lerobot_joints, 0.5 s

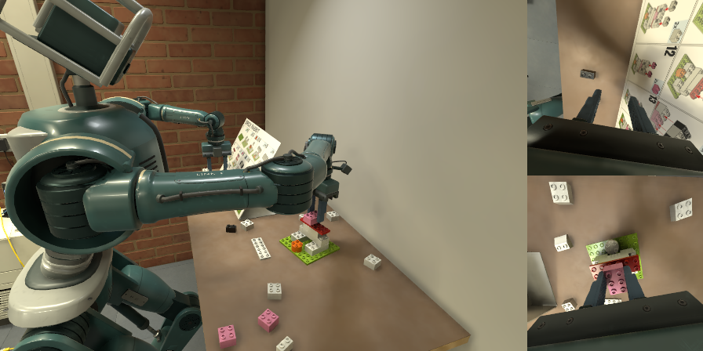R joints 89 9 -93 63 -89 87 -141, 550 -27 862, 0 1 -100, 26 -97 -1, 30. L joints 99 90 -104 121 -93 85 -62, 336 402 856, -1 0 -100, 100 -5 -1, 48. Torso joints 317. Base. Camera 191 -659 1287, 28 88 -39, 95 -30 0
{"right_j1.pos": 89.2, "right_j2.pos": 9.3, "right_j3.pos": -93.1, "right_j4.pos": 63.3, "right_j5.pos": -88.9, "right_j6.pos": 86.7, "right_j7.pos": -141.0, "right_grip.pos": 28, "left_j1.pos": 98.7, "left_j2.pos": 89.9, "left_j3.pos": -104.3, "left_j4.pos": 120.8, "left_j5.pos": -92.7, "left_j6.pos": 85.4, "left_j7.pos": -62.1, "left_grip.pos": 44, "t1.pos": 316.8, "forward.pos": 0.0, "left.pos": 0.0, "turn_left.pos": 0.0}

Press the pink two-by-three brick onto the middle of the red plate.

{"right_j1.pos": 88.4, "right_j2.pos": 8.6, "right_j3.pos": -93.7, "right_j4.pos": 62.3, "right_j5.pos": -89.3, "right_j6.pos": 86.4, "right_j7.pos": -142.2, "right_grip.pos": 19, "left_j1.pos": 98.7, "left_j2.pos": 89.9, "left_j3.pos": -104.3, "left_j4.pos": 120.8, "left_j5.pos": -92.7, "left_j6.pos": 85.4, "left_j7.pos": -62.1, "left_grip.pos": 44, "t1.pos": 316.8, "forward.pos": 0.1, "left.pos": 0.0, "turn_left.pos": 0.0}
